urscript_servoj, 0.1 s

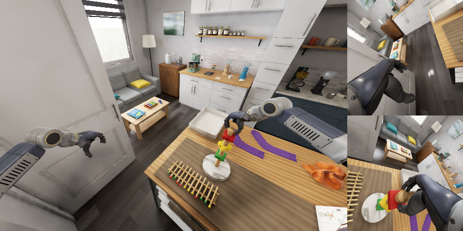R joints 64 90 -84 84 92 -59 -3, 569 -311 1275, -1 0 -100, 92 38 -1, 44, tips 14 17 124, 24 76 126, 6 76 126, -10 40 63, -21 39 58. L joints 84 74 -83 95 75 -60 -3, 496 401 1212, 2 3 -100, -98 20 -1, 74, tips 15 -2 124, 24 -91 125, 7 -91 126, -10 -40 66, -21 -39 60. Torso joints 836. Base. Head 0 37. Camera 121 0 1711, 79 0 -61, 0 -100 0
servoj([1.1151, 1.5718, -1.4743, 1.4585, 1.5993, -1.0264, -0.0584]) # right
rq_move(139) # right
set_thumb([0.014, 0.017, 0.124]) # right
set_index([0.024, 0.076, 0.126]) # right
set_middle([0.006, 0.076, 0.126]) # right
set_ring([-0.010, 0.040, 0.063]) # right
set_little([-0.021, 0.039, 0.058]) # right
servoj([1.4612, 1.2919, -1.4492, 1.6574, 1.3015, -1.0494, -0.0537]) # left
rq_move(57) # left
set_thumb([0.015, -0.002, 0.124]) # left
set_index([0.024, -0.091, 0.125]) # left
set_middle([0.007, -0.091, 0.126]) # left
set_ring([-0.010, -0.040, 0.066]) # left
set_little([-0.021, -0.039, 0.060]) # left
set_torso([0.836])
set_base([0.000, 0.000, 0.0000])
set_head([0.0006, 0.6500])

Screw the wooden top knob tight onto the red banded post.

servoj([1.0604, 1.5186, -1.4036, 1.2772, 1.8264, -1.1740, -0.6110]) # right
set_index([0.024, 0.075, 0.126]) # right
set_ring([-0.010, 0.040, 0.065]) # right
servoj([1.4624, 1.2918, -1.4492, 1.6585, 1.3018, -1.0497, -0.0539]) # left
rq_move(59) # left
set_index([0.024, -0.092, 0.125]) # left
set_little([-0.022, -0.039, 0.059]) # left
set_base([0.000, 0.000, -0.0002])
